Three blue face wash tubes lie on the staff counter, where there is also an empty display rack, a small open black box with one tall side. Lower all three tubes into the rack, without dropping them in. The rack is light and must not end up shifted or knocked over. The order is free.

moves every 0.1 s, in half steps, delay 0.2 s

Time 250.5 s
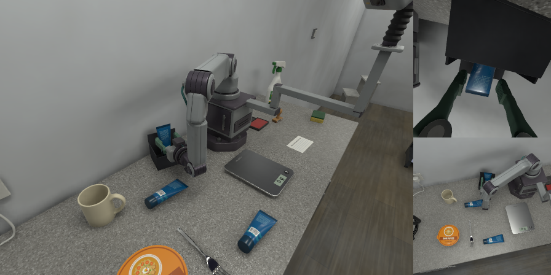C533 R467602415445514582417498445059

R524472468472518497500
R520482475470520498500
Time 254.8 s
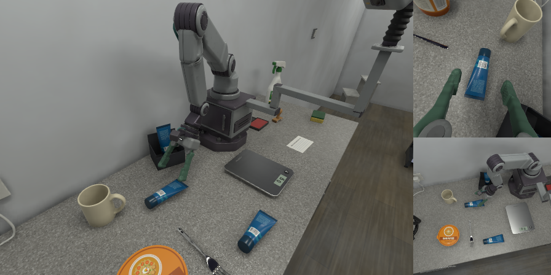C533 R477612375463581455423500564080

R497546494493500507500
R493546490
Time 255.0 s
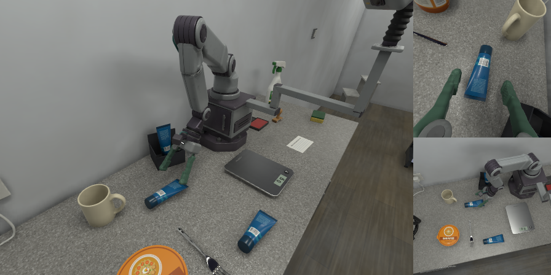C533 R478618375460578452423500564080

R490540490
R490530490
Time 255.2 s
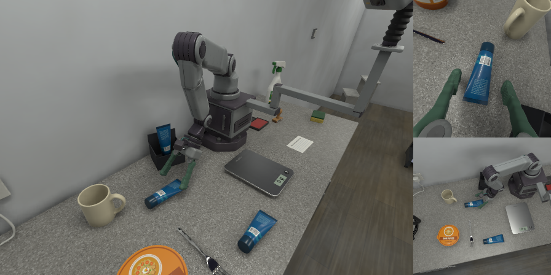C533 R477622374459577451423500564080

R492520491
R496514493
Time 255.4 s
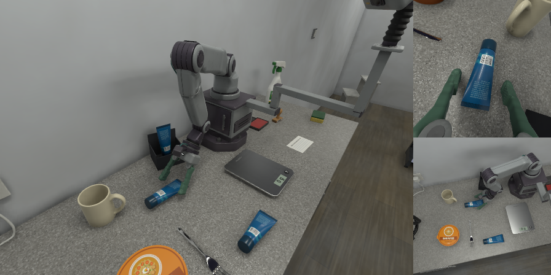C533 R475626373459577451423500564080

R497508497
hold
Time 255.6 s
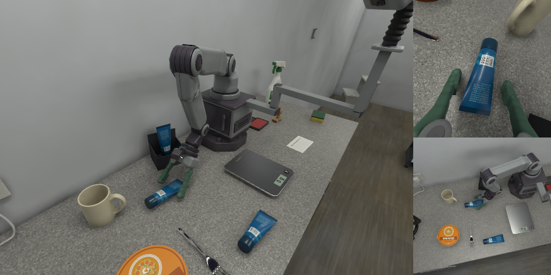C533 R475627372459577451423500564080

hold
R500498500500500500460
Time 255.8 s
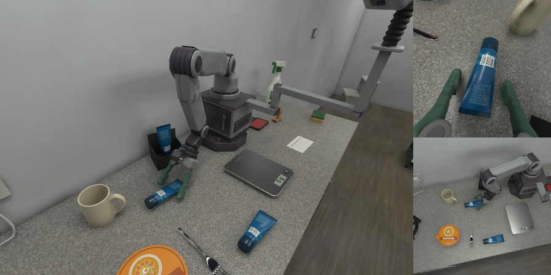C533 R475627372459577451423500564080

R500500500500500500460
R500502500500500500460
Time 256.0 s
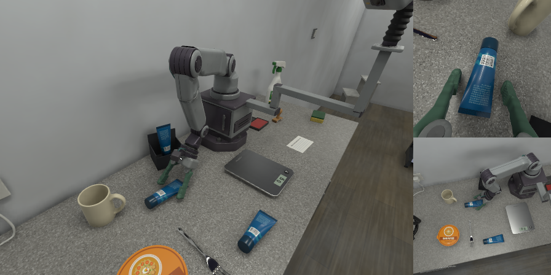C533 R475627372459577451423500564075

R500500500500500500460
R500500500500500500490
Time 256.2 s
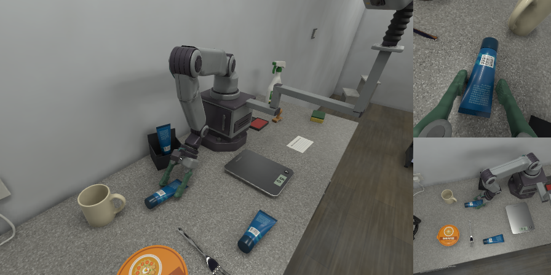C533 R475627372459577451423500564049

R499500499500500500490
R500500500500500500490
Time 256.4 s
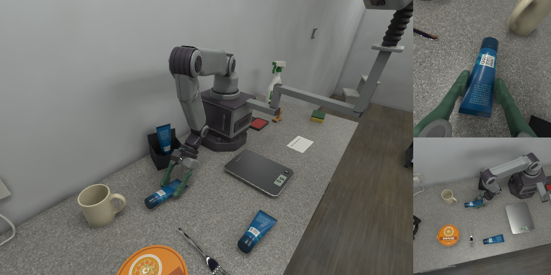C533 R475627372459577451423500564049

hold
hold
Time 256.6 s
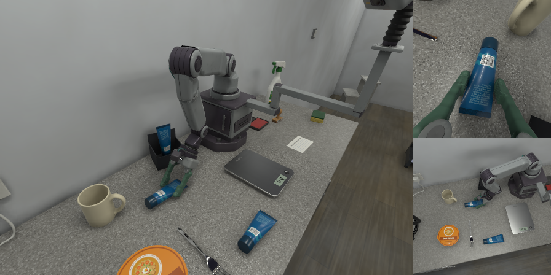C533 R475627372459577451423500564049

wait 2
R500484500
R499464499
R497444497501494499500
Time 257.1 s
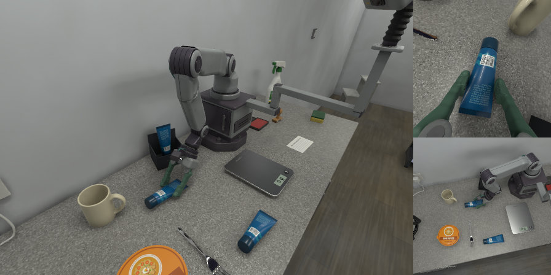C533 R475627372459577451423500564049

R496432496503488497500
R492434494504480496500
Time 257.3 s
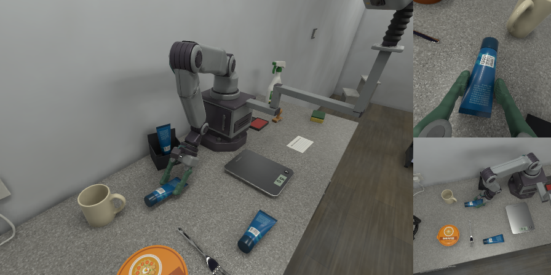C533 R475622372460577451423500564049

R489442497509472494500
R489448500509466494500
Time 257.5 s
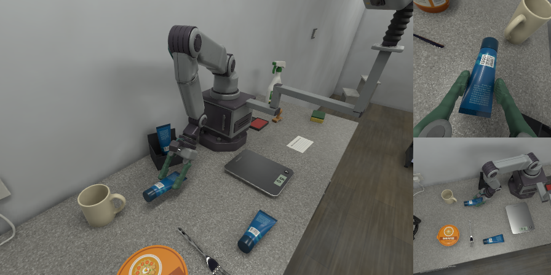C533 R474615372464579450419500559049

R489454503509466497500
R489460506511468500500
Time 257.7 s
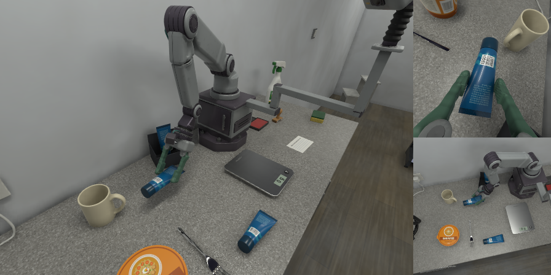C533 R473608371471581449413500549049

R487462507516468502500
R487466510520472506500
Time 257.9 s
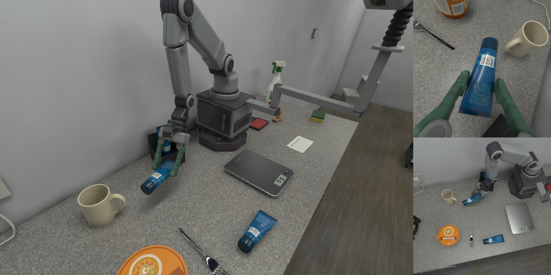C533 R472604372478583449407499537049

R487470513523474509500
R490474513525478509500
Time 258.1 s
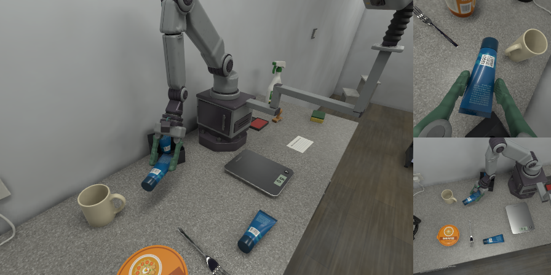C533 R470600373483586452403496526049

R491476514527480507500
R494476514528482509500
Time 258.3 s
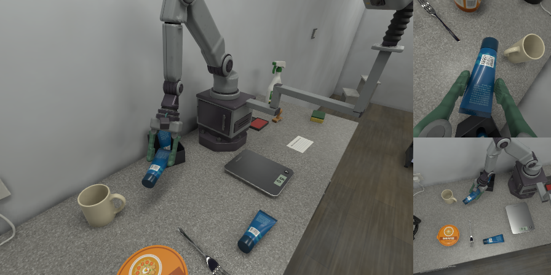C533 R469597375484590459402490516049

R496478516530484510500
R498480516528484509500
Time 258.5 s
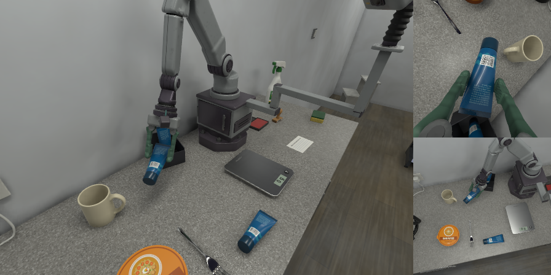C533 R468594376484593467401486507049

R498482516530484507500
R500484517532486507500
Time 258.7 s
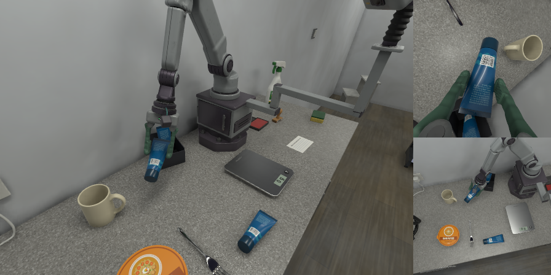C533 R467592378482596477402481499049

R500488520531486509500
R500490520531486509500
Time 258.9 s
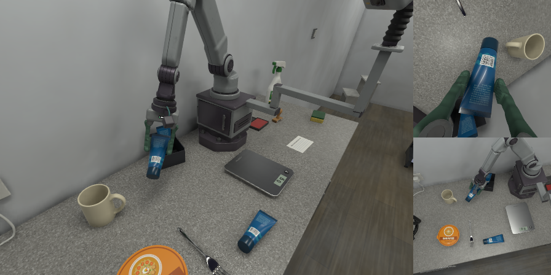C533 R467590380480597487403479491049

R500490523531484509500
R500492523531484509500
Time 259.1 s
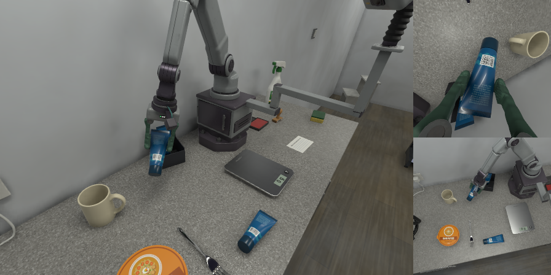C533 R467588383476597501405477481049

R500492523531486509500
R498494524530486510500
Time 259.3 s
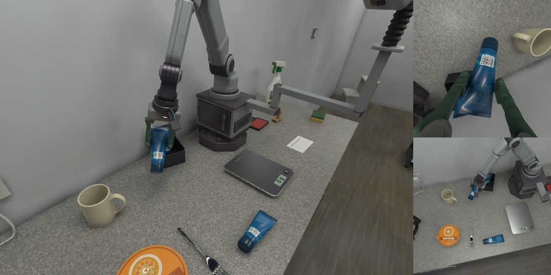C533 R467588385474596508406476475049

R498496524530484510500
R498496524530484510500
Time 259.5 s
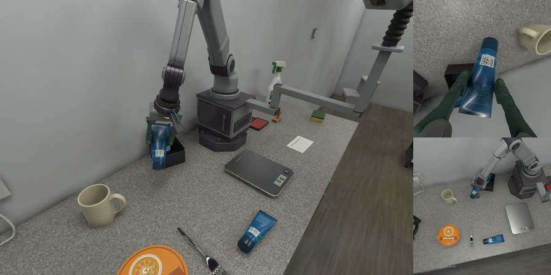C533 R467587388468593520409476465049

R500496525530484510500
R501498527530484510500
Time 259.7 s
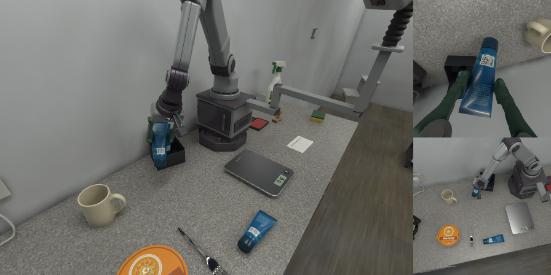C533 R466586390463589528413477457049

R501500527530484510500
R500500525530482510500
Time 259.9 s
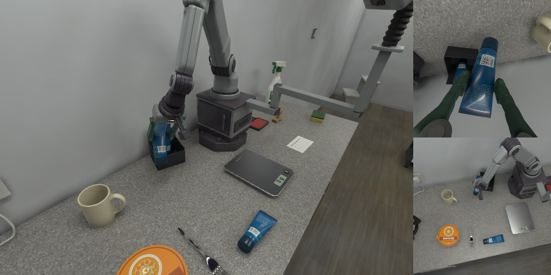C533 R466586393459585533416478451049

R500500525530482510500
R500500525528482509500
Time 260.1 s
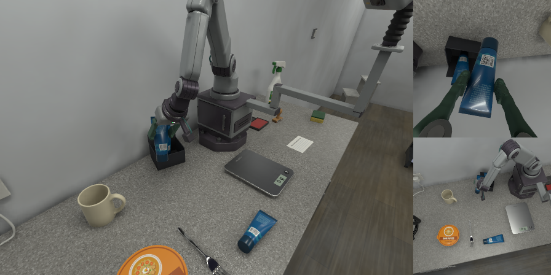C533 R466586395453579540420481444049

R500502525530482507500
R501502524527484507500
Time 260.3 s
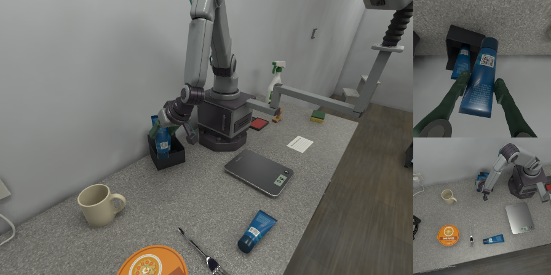C533 R466586398447572545425485436049

R503500523523484506500
R501500518521486504500
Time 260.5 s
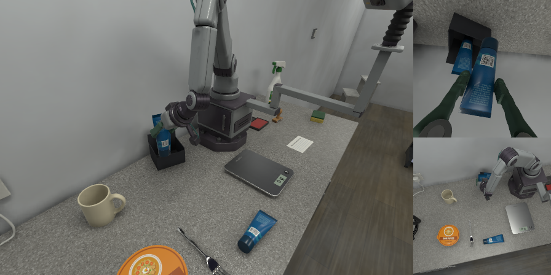C533 R466586401442565549429490430049

R501502516517490503500
R500500511511494503500
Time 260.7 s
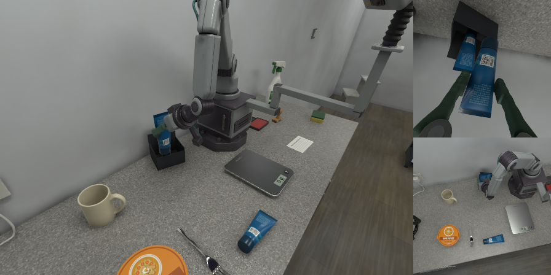C533 R467586403438560550434494425049

R500500508508496503500
hold
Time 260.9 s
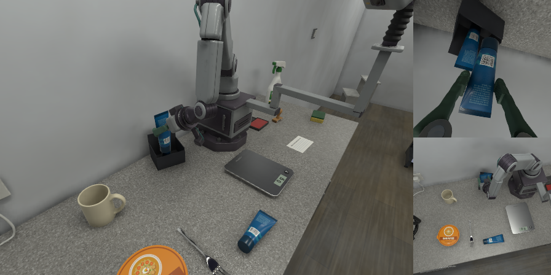C533 R467587405435556551437498423049

hold
hold
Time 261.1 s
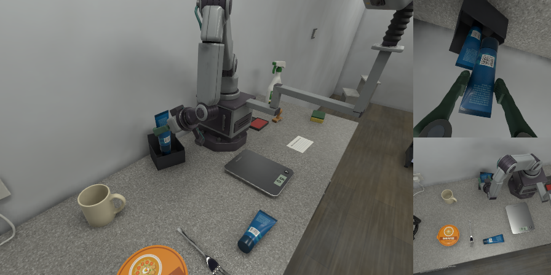C533 R467587405434554552438500422049

R491502508500496500500
R481506515500492500500
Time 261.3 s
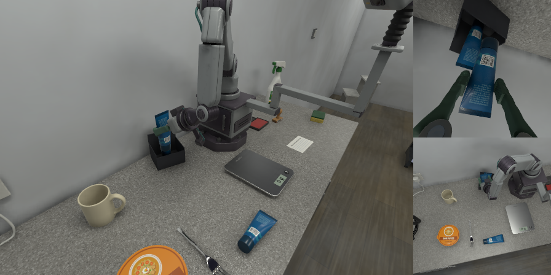C533 R467587405434554552438500422049

R479518518501492501500
R480534517501494501500
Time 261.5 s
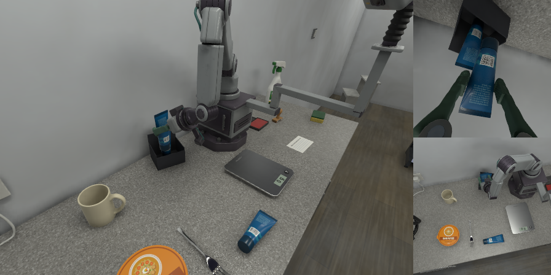C533 R464588407432554550441500419049

R487548513
R497556506
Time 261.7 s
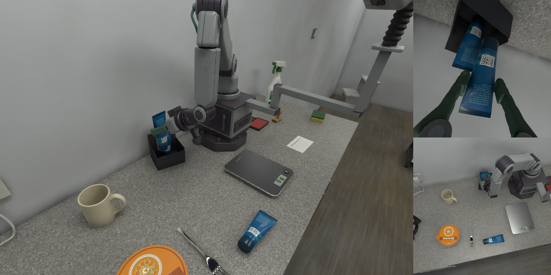C533 R462592409431553549442500418049

R500552500
R500546500
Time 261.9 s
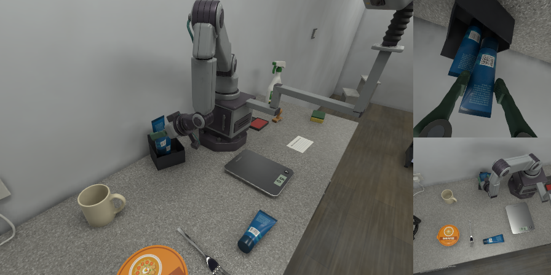C533 R462597410431553549442500418049

R500538500
R501530499
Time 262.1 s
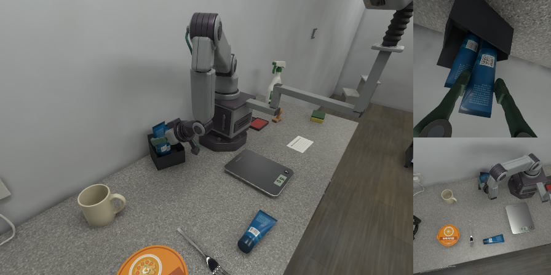C533 R462602410431553549442500418049

R501522499
R500516500
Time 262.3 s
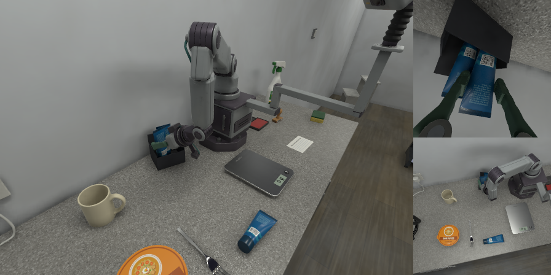C533 R462607409431554549442500418049

hold
R500502500500500500511
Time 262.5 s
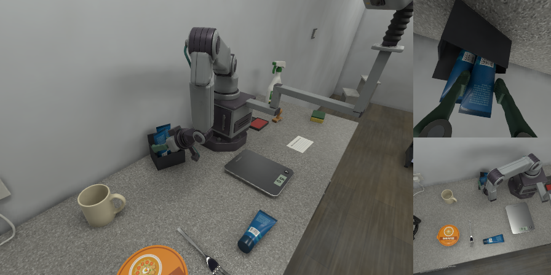C533 R462608409431554549442500418049

hold
hold
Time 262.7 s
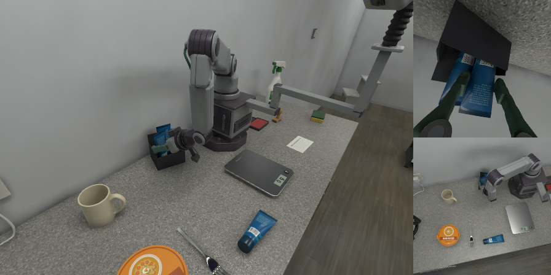C533 R462608409431554549442500418050

hold
hold
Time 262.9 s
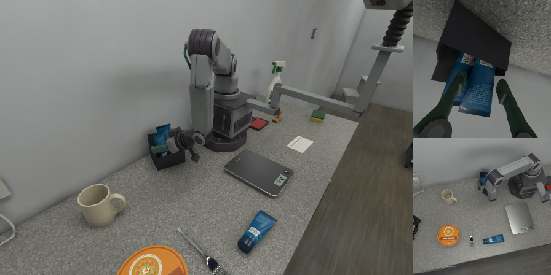C533 R462608409431554549442500418060

hold
R509492497
R517484492
R526478486
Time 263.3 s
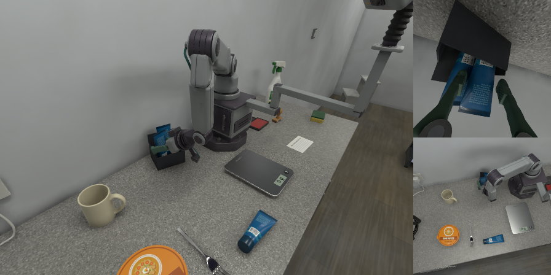C533 R462608409431554549442500418060

R531474481
R541462471501496499500
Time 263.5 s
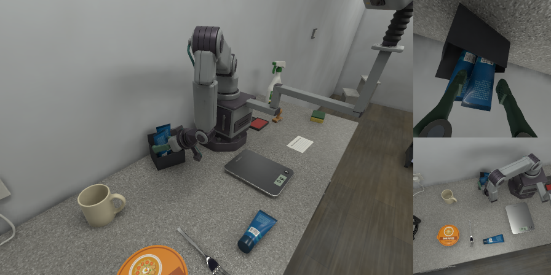C533 R465605408431554548442500418060

R549450461501492496520
R557452453502482490500
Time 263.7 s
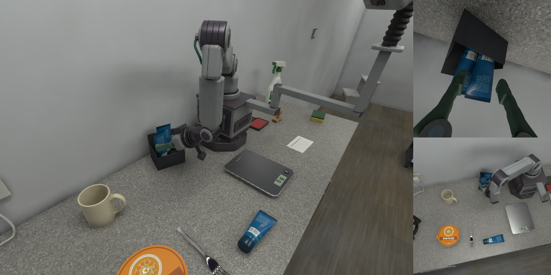C533 R471600403430554547444500417061

R561462446503474486500
R561472446503468486500
